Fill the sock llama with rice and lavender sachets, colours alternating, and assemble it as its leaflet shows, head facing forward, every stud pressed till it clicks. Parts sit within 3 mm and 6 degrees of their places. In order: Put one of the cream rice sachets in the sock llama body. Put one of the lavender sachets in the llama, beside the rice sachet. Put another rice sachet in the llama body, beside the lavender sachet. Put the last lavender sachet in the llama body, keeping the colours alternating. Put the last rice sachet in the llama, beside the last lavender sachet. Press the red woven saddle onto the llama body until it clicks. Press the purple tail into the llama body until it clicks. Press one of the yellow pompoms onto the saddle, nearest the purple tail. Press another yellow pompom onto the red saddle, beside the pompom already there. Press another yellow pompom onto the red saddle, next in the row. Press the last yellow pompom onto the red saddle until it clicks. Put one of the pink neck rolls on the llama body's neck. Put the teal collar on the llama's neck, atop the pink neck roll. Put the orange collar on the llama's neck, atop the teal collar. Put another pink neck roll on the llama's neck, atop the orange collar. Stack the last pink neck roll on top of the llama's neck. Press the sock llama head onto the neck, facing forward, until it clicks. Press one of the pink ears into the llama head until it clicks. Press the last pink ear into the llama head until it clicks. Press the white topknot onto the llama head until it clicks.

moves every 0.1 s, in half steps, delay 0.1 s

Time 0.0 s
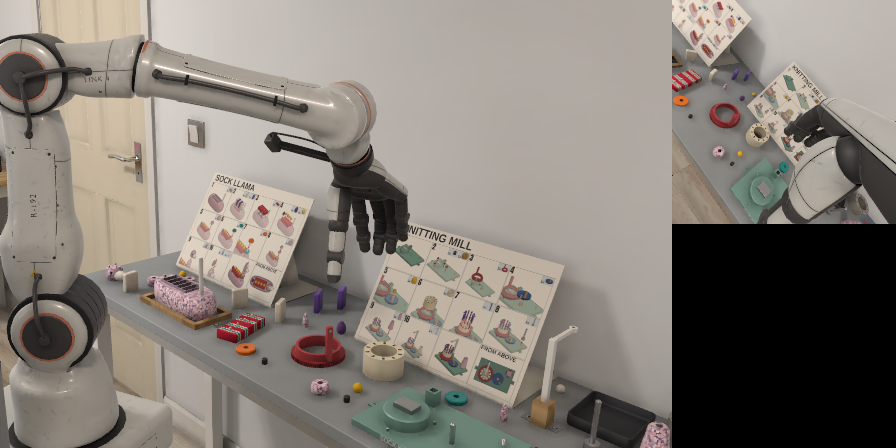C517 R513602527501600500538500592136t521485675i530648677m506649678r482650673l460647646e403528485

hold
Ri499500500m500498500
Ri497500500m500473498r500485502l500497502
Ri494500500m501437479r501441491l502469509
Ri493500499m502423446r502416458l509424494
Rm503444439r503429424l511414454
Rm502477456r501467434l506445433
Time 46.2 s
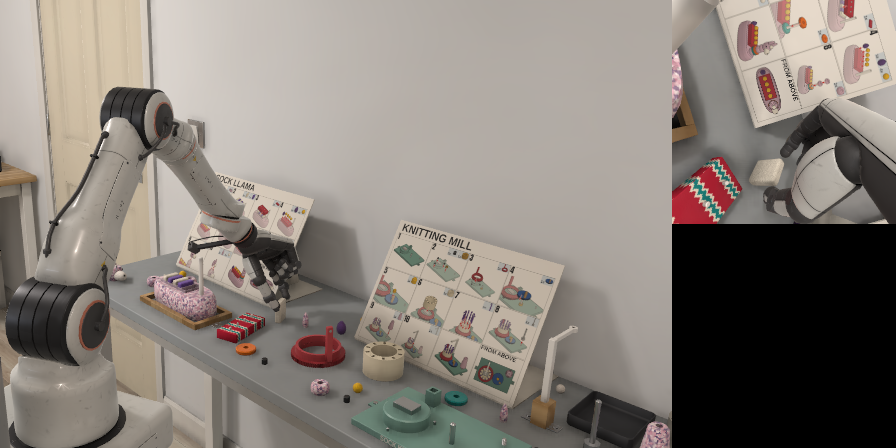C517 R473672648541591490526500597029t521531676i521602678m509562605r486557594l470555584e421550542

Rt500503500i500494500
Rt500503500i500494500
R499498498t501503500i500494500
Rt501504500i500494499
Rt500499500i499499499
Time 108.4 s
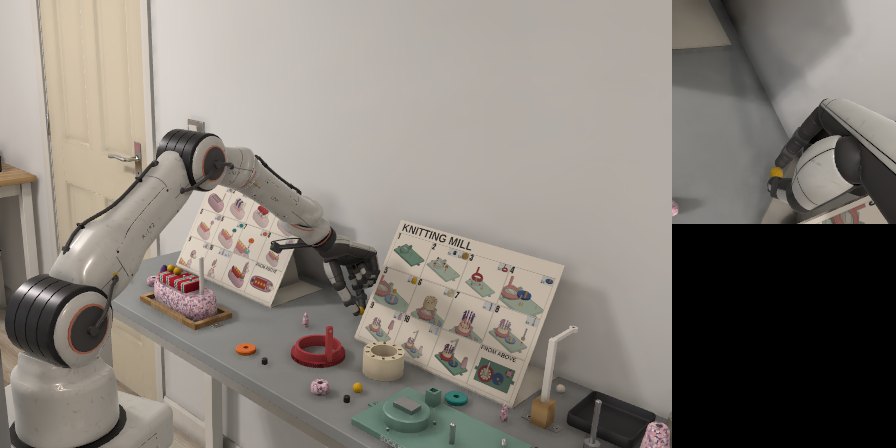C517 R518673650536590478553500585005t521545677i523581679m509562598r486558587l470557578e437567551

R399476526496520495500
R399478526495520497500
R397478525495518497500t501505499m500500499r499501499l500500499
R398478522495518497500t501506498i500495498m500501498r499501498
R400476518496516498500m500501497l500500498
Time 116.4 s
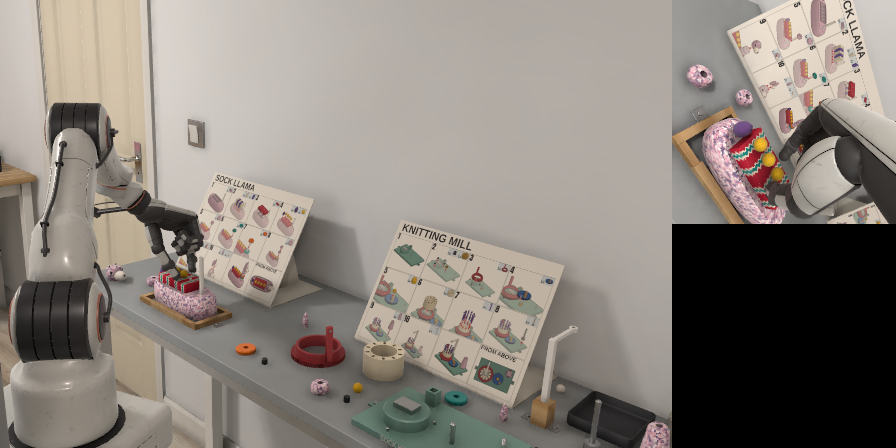C517 R411660662537591479549500587017t521539677i522595678m509561605r486557594l470555585e392558551

Rt500504500i500495500
Rt500504500i500495500
Ri500495500
Rt500504500i500494500
Rt500504500i501494500
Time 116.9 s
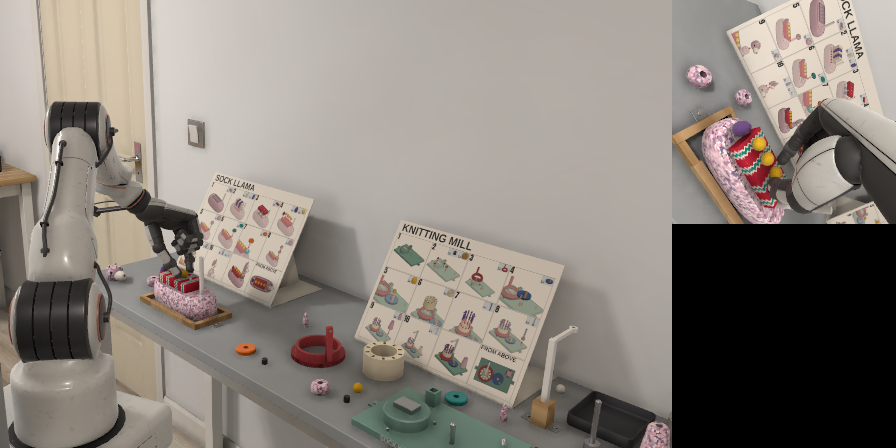C517 R411660662537591479549500587008t521545677i522587678m509562605r486557594l470555585e392558551

Rt500504500i501494500
Rt500499500i501494500
Rt500502499i500498499
Rt500506498i500494498m500500498r500501498l500500498
R503502495t501514496i501489496m500499495r500500496l500500496
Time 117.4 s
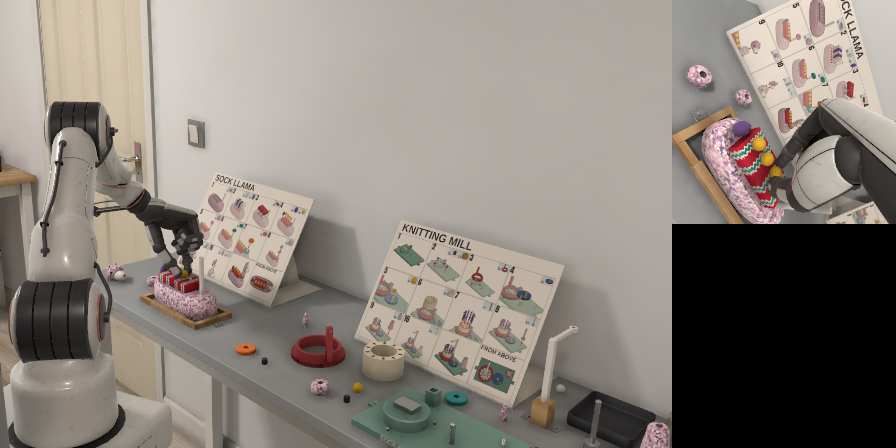C517 R411660662537591479549500587004t521546676i523582678m509562605r486557594l470555585e392558551

R503508495t502520494i503482493r500500496l501500496
R506512495t502521493i503481492m500500495r500500496l501501496
R506518495t502521494i503481493m500500495r500500496l501501496
R507520492r500500496
R507520492t504521494m500500496r499501496l500501497
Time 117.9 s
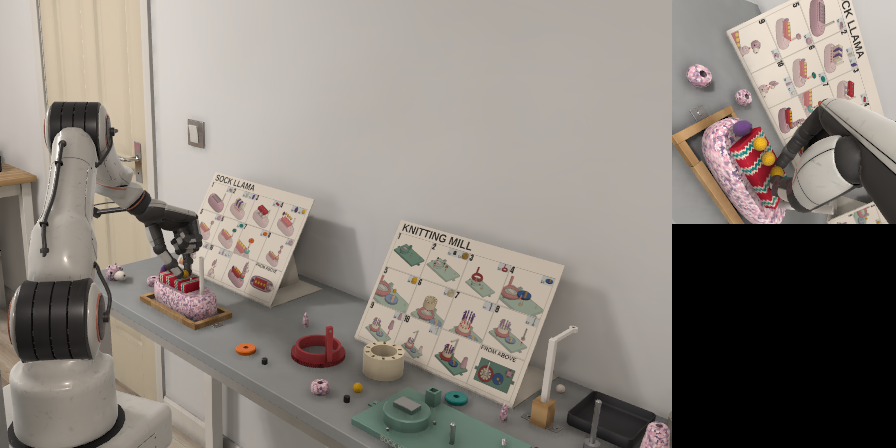C517 R412661662537591480549499587002t520548676i523581678m509562597r487557587l470556578e393558551

Rt503521494i503481493m500500496r499501496l500501497
hold
R505510493m500500496r500501496l500501497
R502502496
R502494496m500501497r500502498l500501498
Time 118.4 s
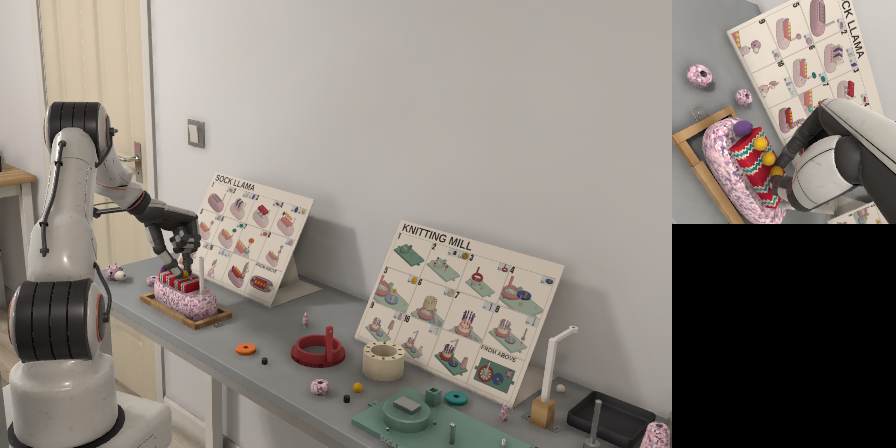C517 R411660662537591480549500587002t520548676i523581678m509562592r486558581l469558574e392558551

R502488496
R502488499m500502498r499502499l500501499
hold
Rr499502499
R500494497
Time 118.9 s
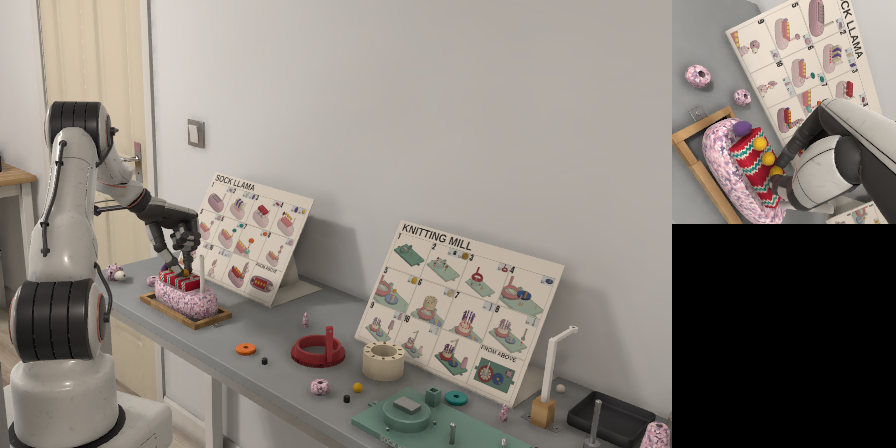C517 R412659662537591479549500587003t521549676i523581678m509564590r485560580l469559572e393558550

hold
hold
R500498497t502519494
R500502497t501509497i502491497
R500506497t500499500i500501500
R500504497
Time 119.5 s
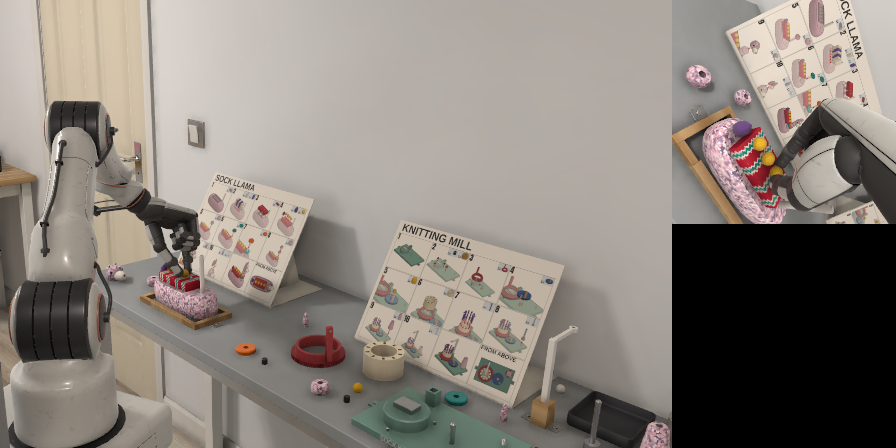C517 R411660662537591479549500587004t521548676i523581678m509564590r485561580l469560572e392558551

Rt500499500i499502500
Rt500499500i499502500
Rt500497500i499503500
Rt501491500i499510500m500501504r500500504l500500503
Rt501490500i499511500m500498509r500499506l501497507
Rt501494500m500495509r500498505l501498505
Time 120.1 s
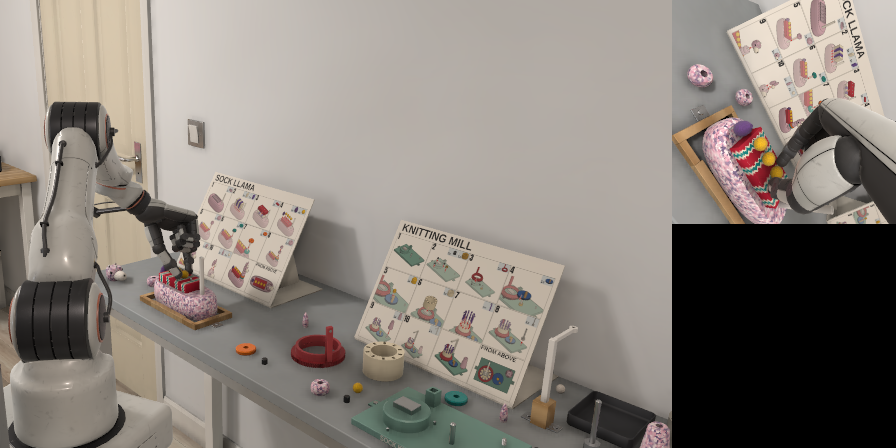C517 R411660662537591479549500587015t521541677i522589678m510565592r485561582l468559574e392558551

Rm499498508r500497508l501497507
R503494498i500502500m499502505l501499506
R505472496501496502500t500496500i500505500m499502505r500501504l501499505
R510452490501492502500m500500503r500500503
R534454466502492506500m500500502l501500501
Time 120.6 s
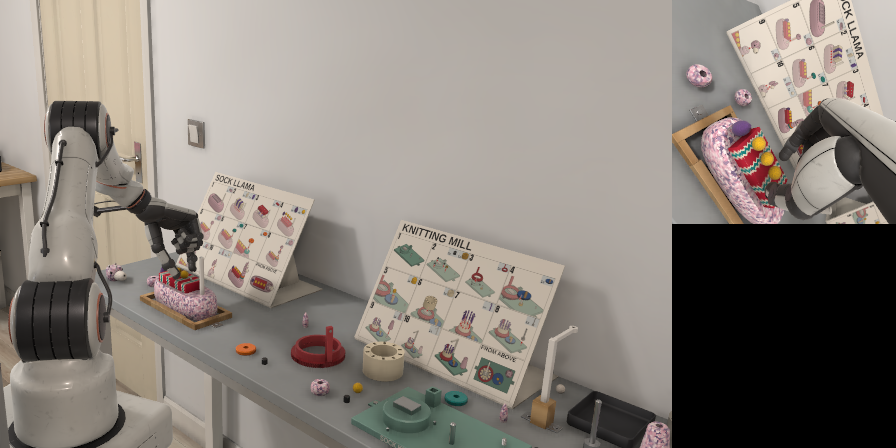C517 R412657661537591481547500588024t521535677i522599678m509563603r485559591l469556583e394555548

R561470442503492508500m500499502
R578482428505492509500r500499501
R579486425503494510500
R580488424503494510500
R580488427502494509500
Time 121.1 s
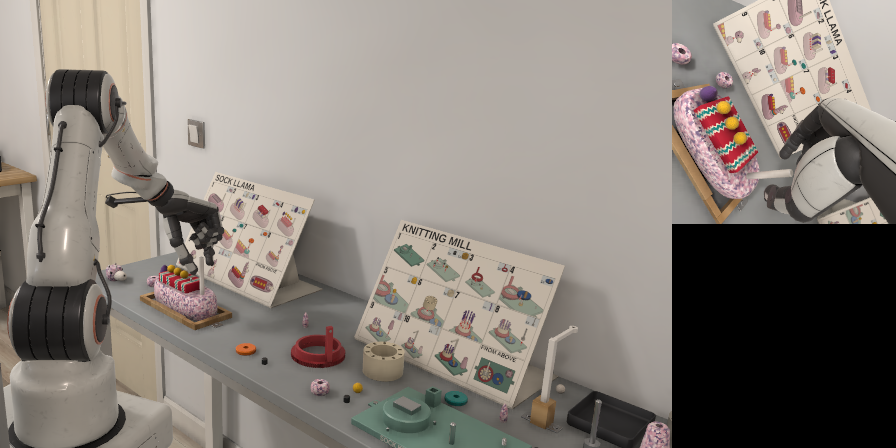C517 R429651646532594486540500592027t521533677i522600678m509561606r486557593l470556584e404539529

R581488426502494509500
R578490428502494509500
R580490424502494509500
R579488425503494508500
R580488427503494508500
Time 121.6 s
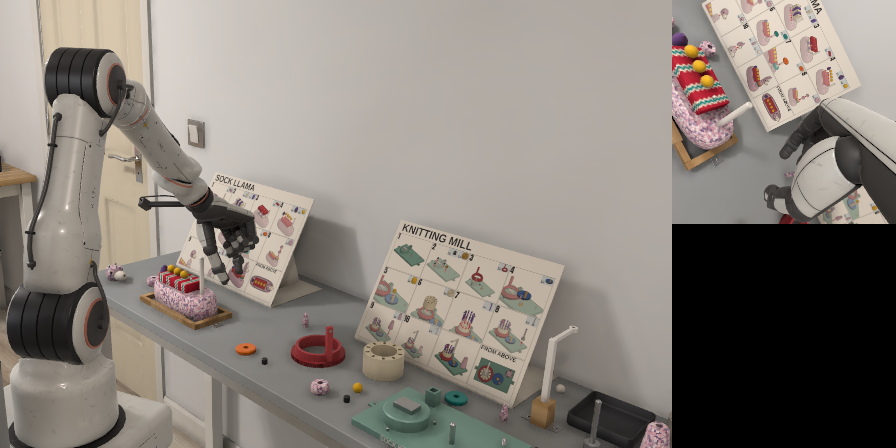C517 R451648626525596491533500594027t521533677i522600678m509561606r486557593l470556584e411532510

R575490431501494507500
R569492438499494506500
R561494445500494503500
R558494447500492500500
R555494447500492500500
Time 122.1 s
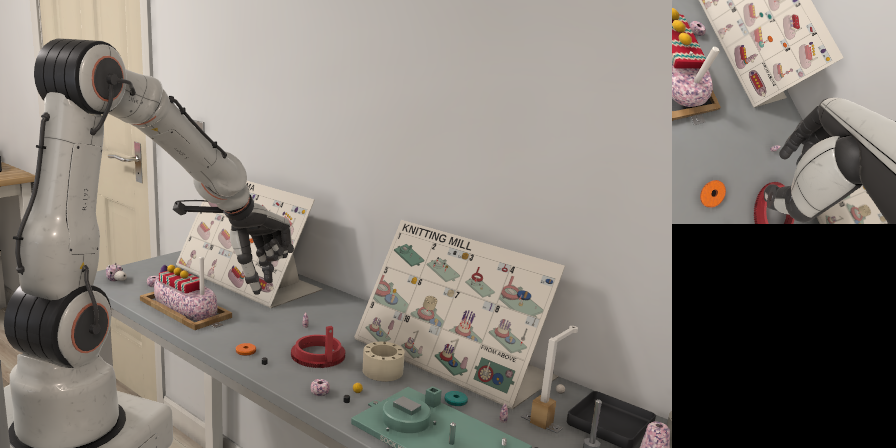C517 R469647609521598495527500596027t521533677i522600678m509561606r486557593l470556584e413529500

R556492448500492500500
R556494448498492501500
R559494446499492498500
R559494446499492498500
R564496439499490498500
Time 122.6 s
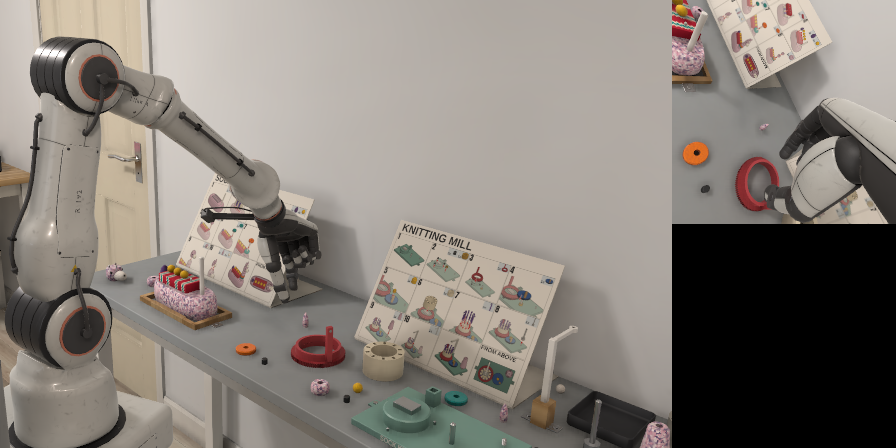C517 R485645595522598496520499598027t521533677i522600678m509561606r486557593l470556584e414529496

R572496433499488498500
R578496428499488498500
R580500427499488498500
R575514431497486500500
R572532436497482500500
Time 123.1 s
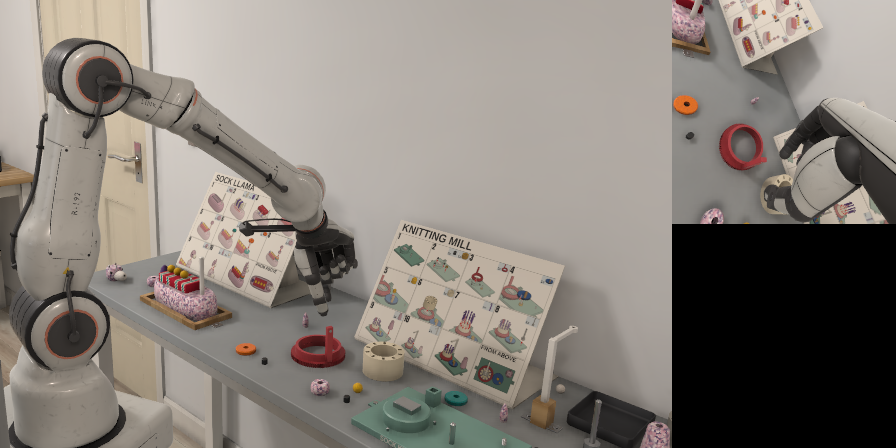C517 R506645577523597499508499600027t521533677i522600678m509561606r486557593l470556584e421530495

R562556443498482501500
R548576454498484504500
R532590470499486506500
R518598484499486506500
R505584493500488503500
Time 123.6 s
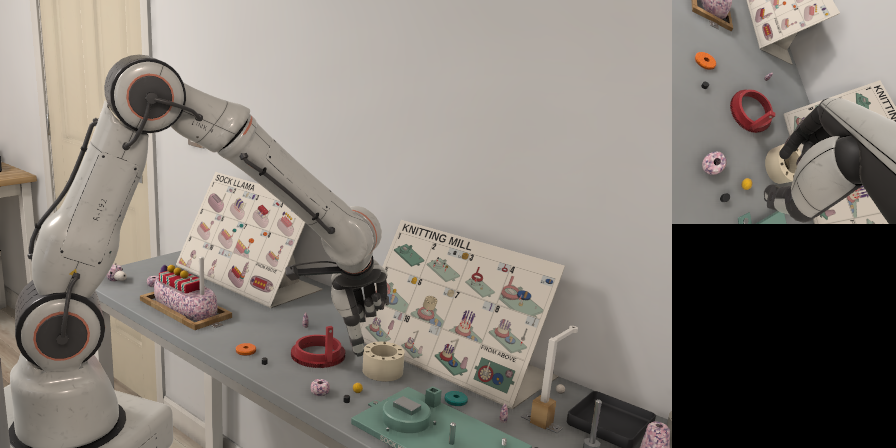C517 R519664565519598502492499600027t521533677i522600678m509561606r486557593l470556584e442538500

R500562497498492501500
R499532498500496500500
R497510500
hold
hold
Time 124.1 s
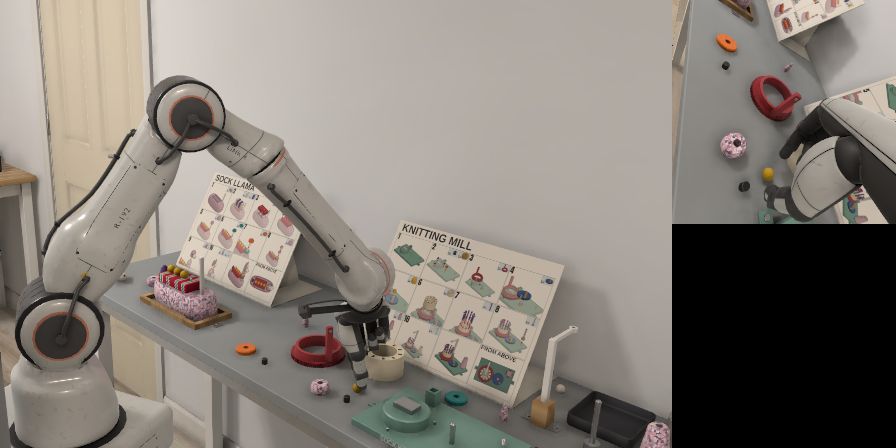C517 R520676564517598503486500599027t521533677i522600678m509561606r486557593l470556584e449542503

R499498498
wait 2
R497500500
hold
R497498500
R497498500
hold
R499502498t500504500i500496500
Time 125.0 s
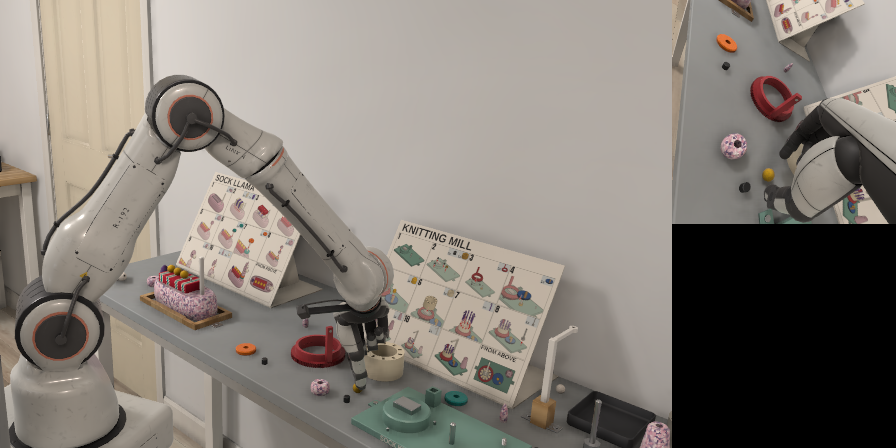C517 R519676564517598503486500599027t521533677i522600678m509561606r486557593l470556584e448541503

R499514498t500505500i500495500
R498524501t500505500i500495500
R498526501t500504500i500495500
R499518498500500500500t500504500i500495500
Rt500504500i500495500
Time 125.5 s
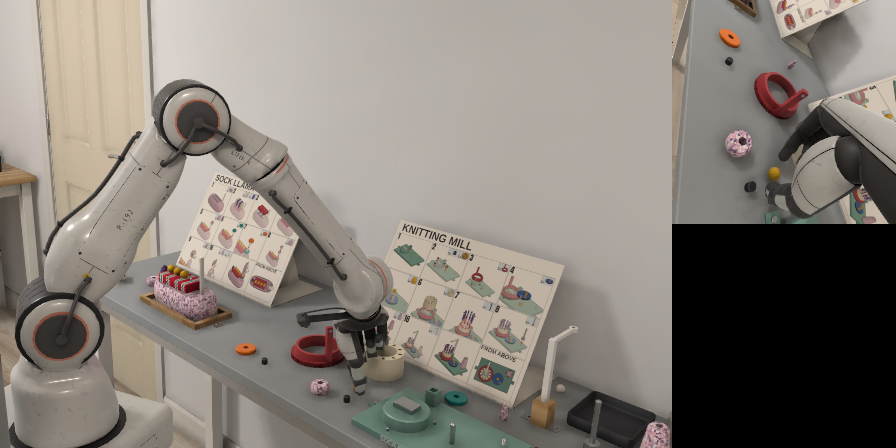C517 R519681565517598502486500599018t521539677i522594678m509561606r486557593l470556584e452544504

R499500498t500504500i500494500
Rt500504500i500494500
Rt500504500i500494500
Rt499504500i500494500
Rt500504500i501494500
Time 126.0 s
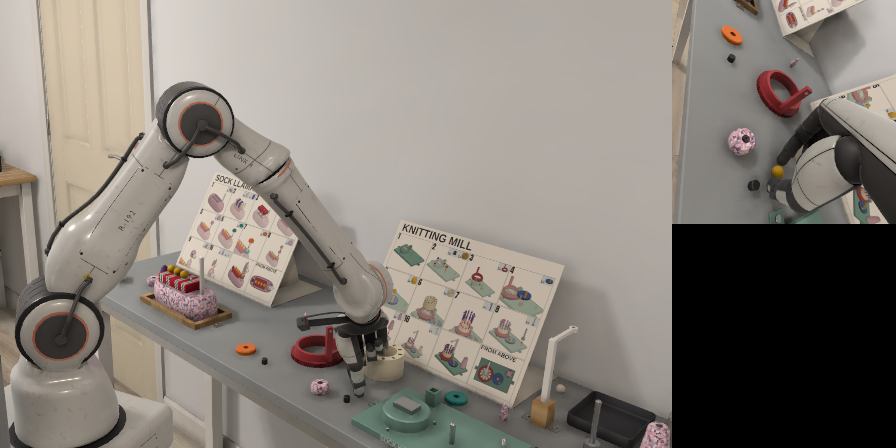C517 R519682564517598502486500599007t522545677i522585678m509561606r486557593l470556584e452544504

Rt500504500i501494500
Rt500502499i500496498m500500499
Rt501505498i501494497m500500496r500501497l500500497
Rm500499495r500500496
R498490501500502500500t501508498i501495499m500500495r500500496l501500496
